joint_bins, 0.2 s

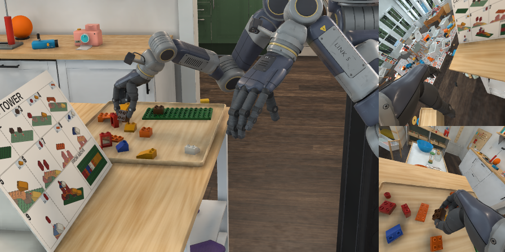R joints 38 39 -56 94 2 -93 76, 567 -249 77, 18 15 -97, 62 -79 -1, 15, tips 15 25 124, 16 67 125, 6 45 63, -10 43 56, -22 42 50. L joints 77 60 -51 131 50 -115 44, 369 345 231, 0 0 -100, -91 -42 0, 96, tips 15 12 123, 21 -106 124, 4 -106 125, -13 -107 122, -28 -104 102. Torso joints 558. Base. Camera 714 1312 617, -20 -91 -36, -97 23 -4

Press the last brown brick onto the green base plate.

183 86 111 169 143 167 85 1 128 128 128 128 128 128 128 128 128 128 128 128 128 128 128 128 128 128 128 128 128 128 255 128 128 128 128 128 128 128 128 128 128 128 128 128 128 128 128 128 128 128
